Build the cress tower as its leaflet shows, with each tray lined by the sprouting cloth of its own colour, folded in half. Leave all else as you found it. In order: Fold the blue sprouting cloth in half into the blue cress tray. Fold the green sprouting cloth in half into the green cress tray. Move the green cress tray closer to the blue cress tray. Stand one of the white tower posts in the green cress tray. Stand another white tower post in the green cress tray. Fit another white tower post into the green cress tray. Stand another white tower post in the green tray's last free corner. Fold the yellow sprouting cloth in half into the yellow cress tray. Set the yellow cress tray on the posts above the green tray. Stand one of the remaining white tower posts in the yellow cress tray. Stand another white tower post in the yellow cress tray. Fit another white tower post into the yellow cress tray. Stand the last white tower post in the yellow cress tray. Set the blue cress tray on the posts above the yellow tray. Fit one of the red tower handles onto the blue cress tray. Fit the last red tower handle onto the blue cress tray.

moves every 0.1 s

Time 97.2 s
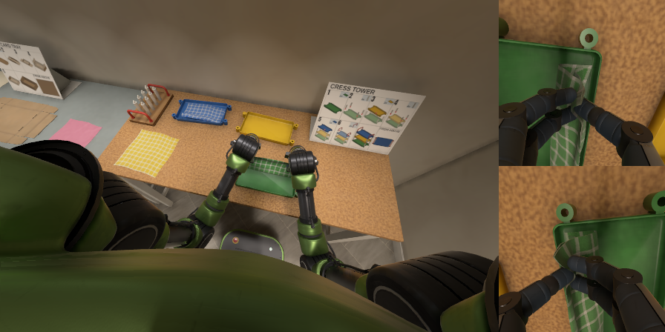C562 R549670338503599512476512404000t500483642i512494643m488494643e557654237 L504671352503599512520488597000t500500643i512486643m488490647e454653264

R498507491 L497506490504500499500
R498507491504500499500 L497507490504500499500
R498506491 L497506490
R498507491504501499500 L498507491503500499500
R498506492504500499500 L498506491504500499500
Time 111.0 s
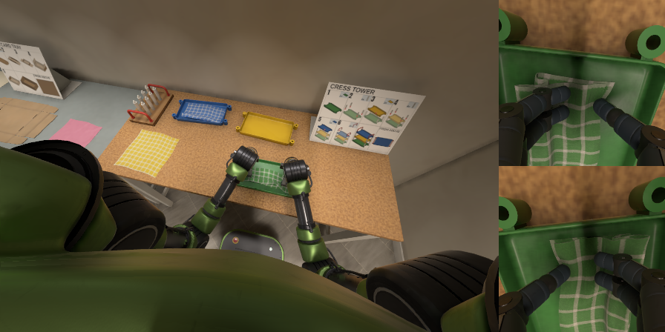C562 R544689331500600499476499403024t500479645i512521646m488520647e557656232 L500689343500600498521502598023t500520645i512480646m488480647e449656258

Rt500505500i500496500m500495500 Lt500495500i500505500m500505500
Rt500505500i500496500m500495500 Lt500495500m500505500
Rt500505500i500496500m500495500 Lt500495500i500504500m500505500
Rt500505500i500496500m500495500 Lt500495500i500504500m500505500
Rt500505500i500496500m500495500 Lt500495500i500504500m500506500
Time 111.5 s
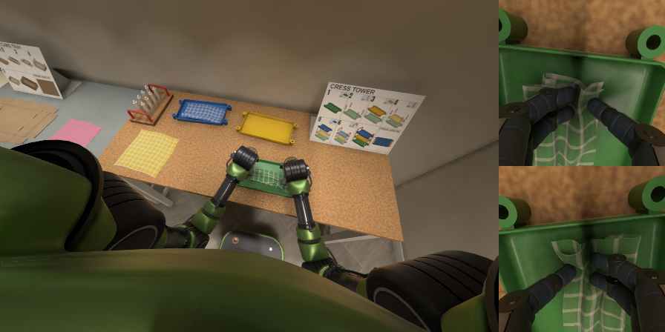C562 R544689331500600499476499403011t500486646i512515646m488514647e557656233 L500689343500600498521502598011t500514646i512486646m488486647e449656258

Rt500505500i500496500m500495500 Lt500495500i500504500m500506500
Rt500505500i500496501m500495500 Lt500494500i500504501m500506500
Rt500505500i500496501m500495500 Lt500494500i500504501m500506500
Rt500506500i500496500m500495500 Lt500494499i500505500m500506499
Rt500506500i500495500m500494500 Lt500494500i500506500m500507500
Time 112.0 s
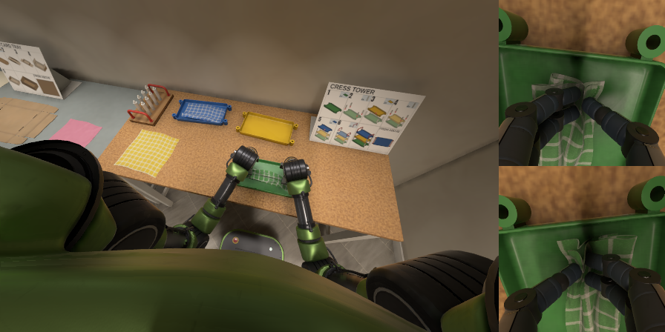C562 R544689331500600499476499403001t500492646i512511647m488509647e557656233 L500689343500600498521502598000t500509646i512491647m488492647e449656258

Rt500506500i500494500m500494500 Lt500498499m500507499
Rt500501499m500493499 Li500506500m500503499
R501503499t500504498i500497499m500496498 Li500508499
Rt500517492i500488495m500486494 Lt500495498i500503498m500505498
Rt500528484i500480489m500478488 Lt500483492i500511494m500514494
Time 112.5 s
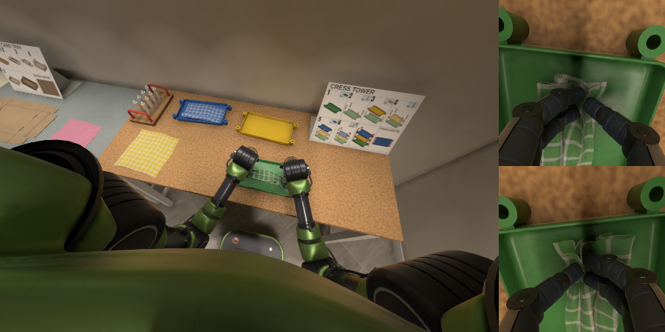C562 R544688331500600499476499403000t500493646i512509647m488508648e557656233 L500689343500600498521502598000t500510647i512494647m488493648e449656258

Rt500535476i500473485m500471483 Lt500472484i500519489m500523488
Lt500466477i500526484m500529483
Rt500533477 Li500525485
R500503499500500500500 Lt500469479m500527484
hold
hold
hold
R501503499
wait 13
R501501499 L499500499
R500500498 L499499499
R500497498 L499496499501500500500
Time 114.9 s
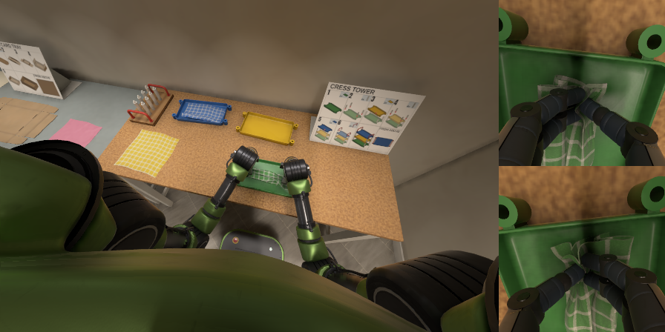C562 R544688331500600499476499403000t500494645i512508647m488508648e557656233 L500689343500600498521502598000t500506645i512495646m488495647e449656258

R500495498 L499493499
R500492498501500500500 L499490499
R500489498 L499489498
R500488498 L499488498
R500488498 L499488498501500500500
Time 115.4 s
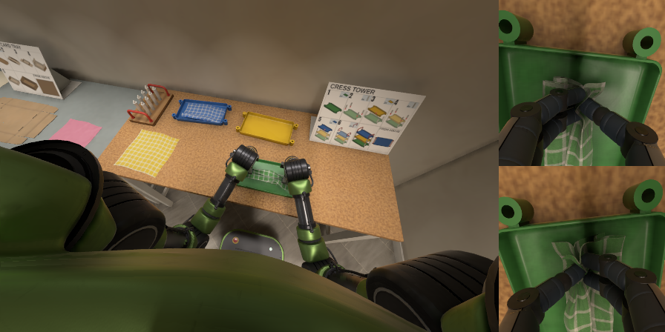C562 R544685330499600500476499403000t500494645i512508647m488508648e557656232 L500685342500600499521501598000t500506645i512495646m488495647e449656257

R500489498 L499489498
R500490498501500499500 L499490498
R500492498 L499492498
R500494498 L499494499
R500496499 L499496499
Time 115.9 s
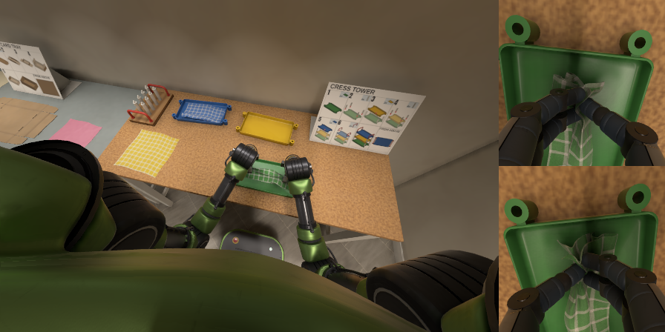C562 R544682329500600500476500403000t500494645i512508647m488508648e557656233 L499682342500600500521500598000t500506645i512495646m488495647e450656258

hold
hold
hold
R500498499 L500498499
R500496499 L500496499
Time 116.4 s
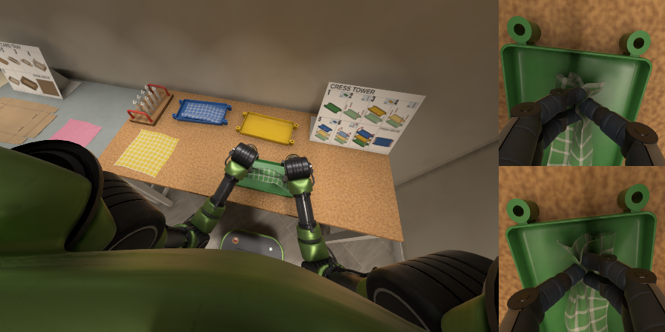C562 R544681330500600500477500403000t500494645i512508647m488508648e557656233 L499681342500600500521500598000t500506645i512495646m488495647e450656258

R500493499 L499493499
R499491498 L499491499
R499489498 L498489499
R499487498 L498487498
R499486498 L498485498
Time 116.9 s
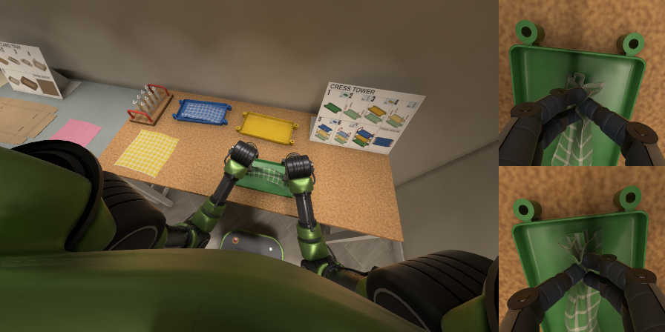C562 R544677329500600500477500403000t500494645i512508647m488508648e557656234 L499677341500600500521500598000t500506645i512495646m488495647e450656259

R498484497 L498484497
R498484497 L498483496
R498483496 L497483495
R499484496 L497483495
R499484495 L497484495
